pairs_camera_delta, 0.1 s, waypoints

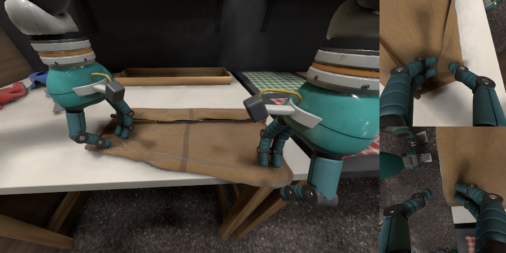R 145 78 207, 0 81 59, 7 -59 81, 39, tips 0 -29 145, 12 28 146, -12 28 147. L -166 22 275, 0 77 63, -50 55 -67, 20, tips 0 19 145, 12 -18 147, -12 -18 147. Base. Head -3 40. Camera 212, 0 -77 -64

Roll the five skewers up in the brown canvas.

R: position x=+1 y=-10 z=+11 rotation rx=-0.1 ry=+0.0 rz=+0.1 grip=+1 thumb thumb_x=+0 thumb_y=+0 thumb_z=+0 index index_x=+0 index_y=+1 index_z=+1 middle middle_x=+0 middle_y=+1 middle_z=+0 | L: position x=-1 y=+1 z=-1 grip=-12 thumb thumb_x=+0 thumb_y=-7 thumb_z=+0 index index_x=+0 index_y=+8 index_z=+0 middle middle_x=+0 middle_y=+8 middle_z=+0 | base forward=+0 left=+0 turn_left=+0.0 | head pan=+0.1 tilt=-0.2
